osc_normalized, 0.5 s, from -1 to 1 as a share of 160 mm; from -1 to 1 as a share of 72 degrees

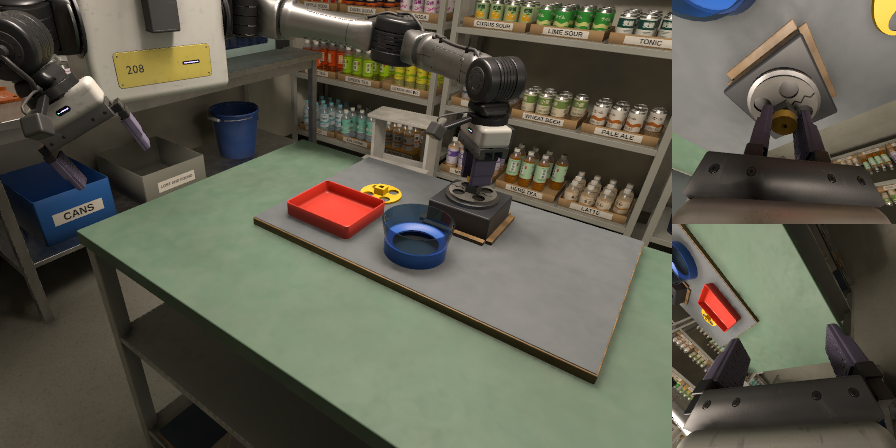R 421 -235 203, 20 39 -90, -26 -86 -44, 94. L 682 316 115, 0 0 -100, -84 54 0, 28. Base. Camera 1090 -397 468, -64 57 -51, 66 75 2

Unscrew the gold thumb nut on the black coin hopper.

[0.000, 0.000, 0.000, 0.000, 0.000, 0.000, -1.00, 0.000, 0.000, 0.000, 0.002, 0.000, 0.797, 0.54, 0.000, 0.000, 0.000]
